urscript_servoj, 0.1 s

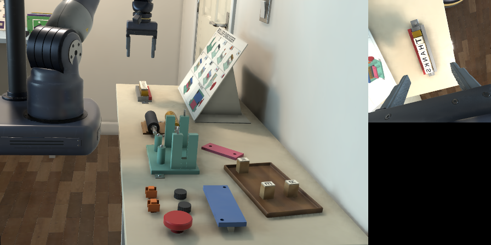R joints -64 53 52 0 75 154, 320 530 159, 0 0 -100, -100 1 0, 80. Torso joints 484. Base. Camera 178 -1232 490, 17 93 -32, 98 -16 7
servoj([-1.1126, 0.9282, 0.9123, 0.0024, 1.3032, 2.6879])
rq_move(69)
set_torso([0.484])
set_base([0.000, 0.000, 0.0000])

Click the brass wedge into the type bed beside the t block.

halt
